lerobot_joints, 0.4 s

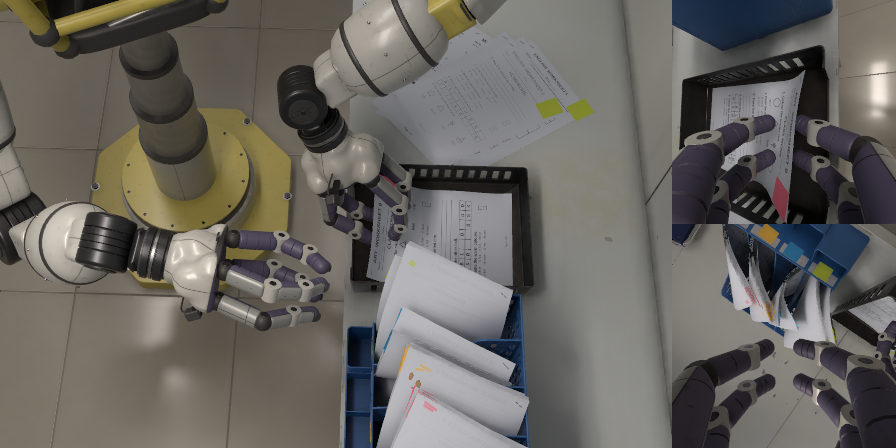R joints 33 2 -24 113 -133 63 40, 762 108 1029, 51 85 -17, -75 34 -57, 27, tips 30 -26 234, 29 27 234, -29 27 234, -29 -26 234. L joints -66 145 54 133 -115 83 -17, 598 309 804, 45 30 -84, -34 -81 -47, 25, tips 30 25 235, 29 -26 235, -29 -25 235, -29 26 234. Torso joints 539. Camera 1298 -55 2491, -39 15 -91, 36 93 0
{"right_j1.pos": 32.7, "right_j2.pos": 2.5, "right_j3.pos": -23.6, "right_j4.pos": 113.3, "right_j5.pos": -132.8, "right_j6.pos": 63.3, "right_j7.pos": 39.7, "right_grip.pos": 13, "right_thumb_x.pos": 29.6, "right_thumb_y.pos": -25.9, "right_thumb_z.pos": 234.2, "right_index_x.pos": 29.5, "right_index_y.pos": 26.6, "right_index_z.pos": 234.2, "right_middle_x.pos": -29.5, "right_middle_y.pos": 26.5, "right_middle_z.pos": 234.5, "right_ring_x.pos": -29.5, "right_ring_y.pos": -26.4, "right_ring_z.pos": 234.4, "left_j1.pos": -65.8, "left_j2.pos": 145.1, "left_j3.pos": 54.3, "left_j4.pos": 133.4, "left_j5.pos": -115.5, "left_j6.pos": 82.7, "left_j7.pos": -16.7, "left_grip.pos": 13, "left_thumb_x.pos": 29.8, "left_thumb_y.pos": 25.4, "left_thumb_z.pos": 234.5, "left_index_x.pos": 29.5, "left_index_y.pos": -25.5, "left_index_z.pos": 234.8, "left_middle_x.pos": -29.5, "left_middle_y.pos": -25.3, "left_middle_z.pos": 234.6, "left_ring_x.pos": -29.5, "left_ring_y.pos": 25.6, "left_ring_z.pos": 234.4, "t1.pos": 538.6}

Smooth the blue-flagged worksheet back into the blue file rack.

{"right_j1.pos": 32.7, "right_j2.pos": 2.5, "right_j3.pos": -23.6, "right_j4.pos": 113.3, "right_j5.pos": -132.7, "right_j6.pos": 63.3, "right_j7.pos": 39.7, "right_grip.pos": 13, "right_thumb_x.pos": 29.7, "right_thumb_y.pos": -26.8, "right_thumb_z.pos": 233.9, "right_index_x.pos": 29.5, "right_index_y.pos": 26.4, "right_index_z.pos": 234.1, "right_middle_x.pos": -29.5, "right_middle_y.pos": 26.6, "right_middle_z.pos": 234.4, "right_ring_x.pos": -29.5, "right_ring_y.pos": -26.5, "right_ring_z.pos": 234.4, "left_j1.pos": -65.9, "left_j2.pos": 144.9, "left_j3.pos": 55.5, "left_j4.pos": 133.4, "left_j5.pos": -113.8, "left_j6.pos": 80.9, "left_j7.pos": -16.5, "left_grip.pos": 13, "left_thumb_x.pos": 29.9, "left_thumb_y.pos": 26.0, "left_thumb_z.pos": 234.9, "left_index_x.pos": 29.5, "left_index_y.pos": -25.4, "left_index_z.pos": 234.8, "left_middle_x.pos": -29.5, "left_middle_y.pos": -25.0, "left_middle_z.pos": 234.6, "left_ring_x.pos": -29.5, "left_ring_y.pos": 25.6, "left_ring_z.pos": 234.7, "t1.pos": 538.6}
